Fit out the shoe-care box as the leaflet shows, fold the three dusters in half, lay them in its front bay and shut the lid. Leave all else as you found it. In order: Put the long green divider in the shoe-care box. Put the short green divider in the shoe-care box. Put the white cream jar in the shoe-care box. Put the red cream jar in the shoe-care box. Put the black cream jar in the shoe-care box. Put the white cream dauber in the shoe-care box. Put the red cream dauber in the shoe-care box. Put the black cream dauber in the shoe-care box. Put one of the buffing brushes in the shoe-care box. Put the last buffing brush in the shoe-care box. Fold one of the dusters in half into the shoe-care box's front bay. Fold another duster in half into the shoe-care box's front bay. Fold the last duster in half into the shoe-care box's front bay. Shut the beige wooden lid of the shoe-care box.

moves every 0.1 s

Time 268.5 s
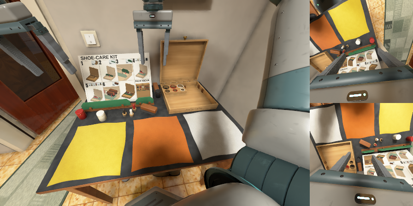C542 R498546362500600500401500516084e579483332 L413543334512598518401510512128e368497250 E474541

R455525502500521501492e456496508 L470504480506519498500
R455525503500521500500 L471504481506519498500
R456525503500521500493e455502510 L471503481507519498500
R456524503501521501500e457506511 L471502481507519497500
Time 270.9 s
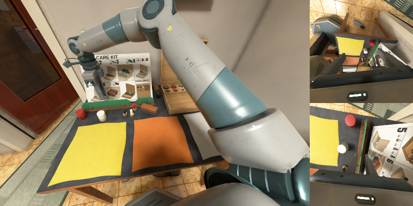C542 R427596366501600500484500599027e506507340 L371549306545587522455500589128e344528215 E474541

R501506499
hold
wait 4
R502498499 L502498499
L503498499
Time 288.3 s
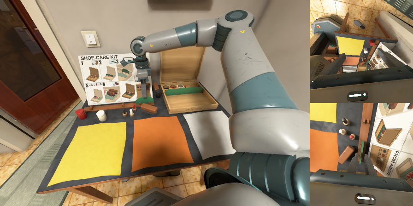C542 R485597375500600501485499599024e567514356 L372548306545587522455500589128e343528215 E474541

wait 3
R502499500
R503499500
hold
hold
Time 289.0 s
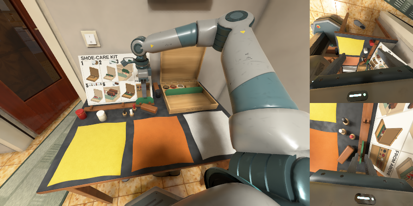C542 R485597375500600500485500599024e567514356 L372548306545587522455500589128e343528215 E474541

hold
hold
R501502499
R501506499
R501512500
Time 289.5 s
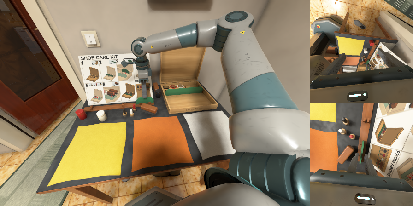C542 R485599375500600500485500599024e567514356 L372548306545587522455500589128e343528215 E474541

R501517500
R501520500
R501521500
R501518500
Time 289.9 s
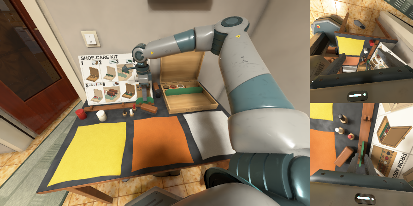C542 R485605375500600500485500599024e567518357 L372548306545587522455500589128e343528215 E474541

R501512500
R501506500
hold
hold
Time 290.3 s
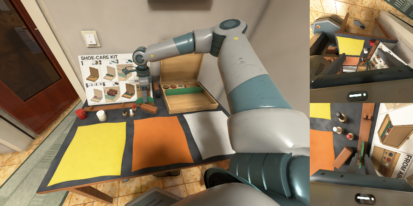C542 R485608375500600500485500599024e567519358 L372548306545587522455500589128e343528215 E474541

R501500499500500500476
hold
hold
R500499500
hold
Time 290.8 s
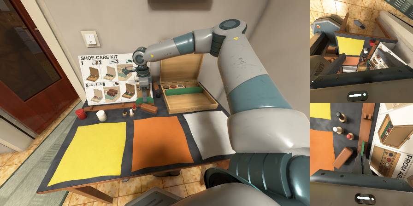C542 R485608375500600500485500599005e567520358 L372548306545587522455500589128e343528215 E474541

hold
hold
R501493499
R501486499
R502472499e501486495
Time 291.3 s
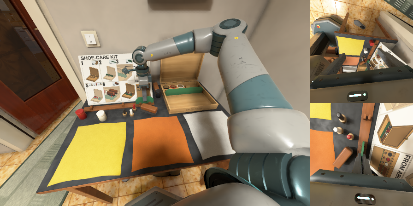C542 R485606375500600500485500599005e567519357 L372548306545587522455500589128e343528215 E474541

R504460500e503481492
R509452501e508479490
R516452503e513482490
R528463507e522489491
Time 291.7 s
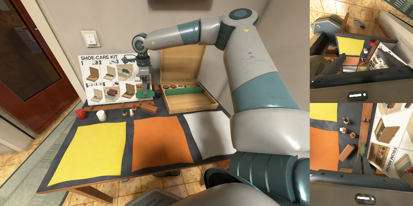C542 R487592376500600501485499599005e570512354 L372548306545587522455500589128e343528215 E474541

R539476512e531497492
R548489516e537504493
R553496519e540509493
R555498520e540511493
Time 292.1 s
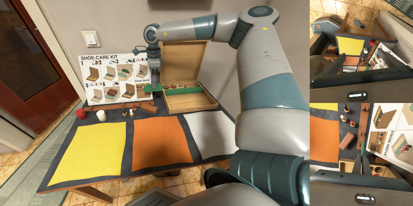C542 R501586381500600500485500599005e582512351 L372548306545587522455500589128e343528215 E474541

R555499520e539512492
R555499520e537512491
R555499520e535512490
R555499520e534513489
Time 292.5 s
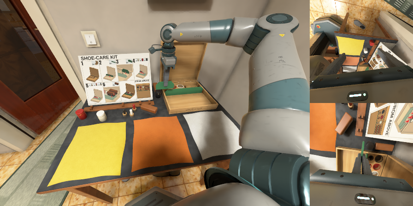C542 R519587388499600500485500599005e596516348 L371548306545587522455500589128e343528215 E474541

R555499520e531513489
R555500520e529513489
R554500521e526512490
R554500521e524512490
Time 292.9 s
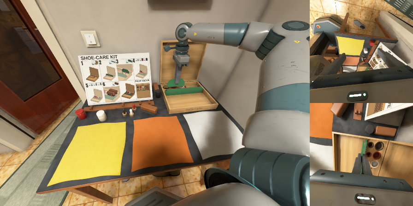C542 R538586395499600500485500599005e607520344 L371548306545587522455500589128e343528215 E474541

R554500521e522513491
R554500521e520512491
R554500521e517511492
R554500521e515509492
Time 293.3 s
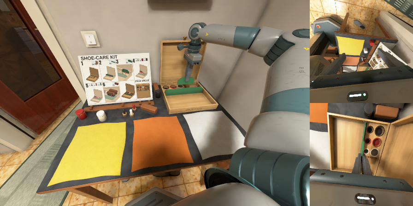C542 R555587403499600500485500599005e614525340 L371548306545587522455500589128e343528215 E474541

R552500522
R545503526
R535508529
R521518529
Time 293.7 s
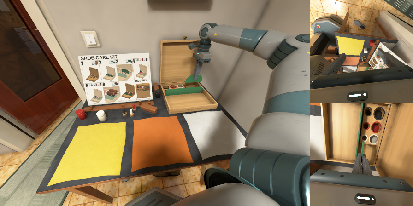C542 R571588411499600500485500599005e617528340 L371548306545587522455500589128e343528215 E474541

R510526525
R502527516
R500522508
R500513502
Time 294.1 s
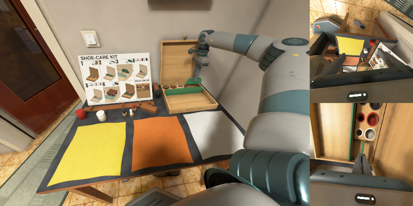C542 R573597418500600500485500599005e614530343 L371548306545587522455500589128e343528215 E474541

hold
hold
hold
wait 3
R499498498
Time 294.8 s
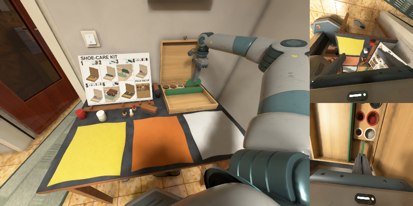C542 R573598418500600500485500599005e614531343 L371548306545587522455500589128e343528215 E474541

hold
R499498499
hold
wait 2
R500500499
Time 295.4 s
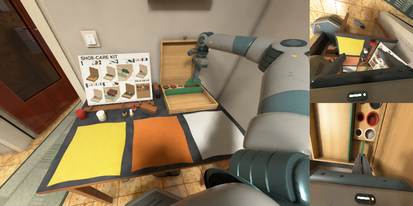C542 R573598418500600500485500599005e614531343 L371548306545587522455500589128e343528215 E474541

hold
R500501500
R500501500
R500502500
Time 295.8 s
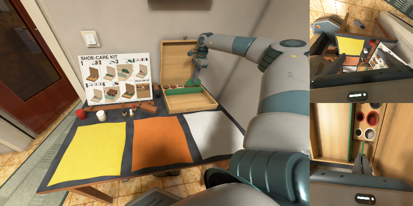C542 R573599418500600500485500599005e614531343 L371548306545587522455500589128e343528215 E474541

R500502499
R500504499
R500505499
R500505499
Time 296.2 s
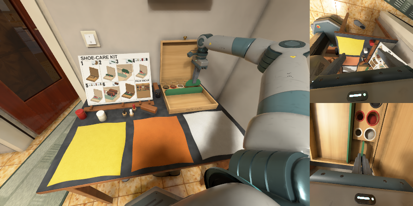C542 R573600418500600500485500599005e614532343 L371548306545587522455500589128e343528215 E474541

R500504499
hold
hold
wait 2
R500500499
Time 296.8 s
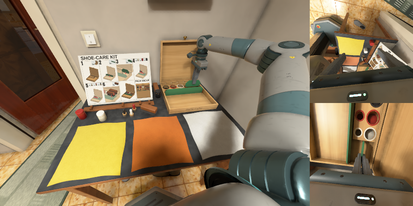C542 R573601418500600500485500599005e614533343 L371548306545587522455500589128e343528215 E474541

R500501499
R500503499
R500505499
R500507499
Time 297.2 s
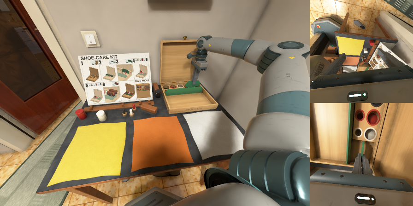C542 R573603418500600500485500599005e614533343 L371548306545587522455500589128e343528215 E474541

R500507499e497501503
R500507499e497501503
R500507499e497501503
R500507499e497502503
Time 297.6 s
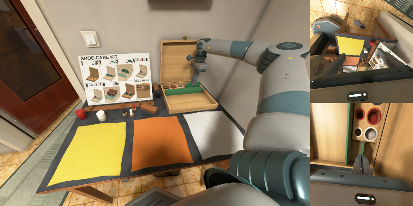C542 R573606418500600500485500599005e614534343 L371548306545587522455500589128e343528215 E474541

R500507499e498502502
R500506499
hold
R501502499
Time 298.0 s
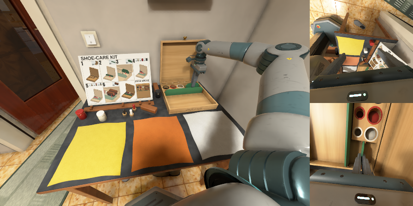C542 R573608419500600501485499599005e614534344 L371548306545587522455500589128e343528215 E474541

hold
hold
R501501499
R501499499500500500517
hold
